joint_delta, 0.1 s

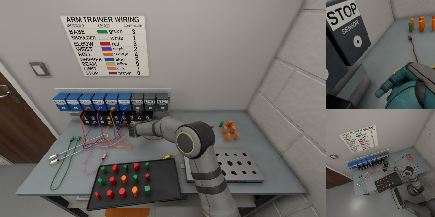R joints -15 44 31 89 90 -68 18, 592 213 108, 82 20 -53, 10 -97 -21, 13, tips 13 22 104, 12 58 106, 6 36 62. Torso joints 534. Base. Camera 25 159 667, 77 -1 -63, -1 -100 0

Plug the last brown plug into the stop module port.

R556468478569495476491501t500500500i500500500m500500500 B500500500
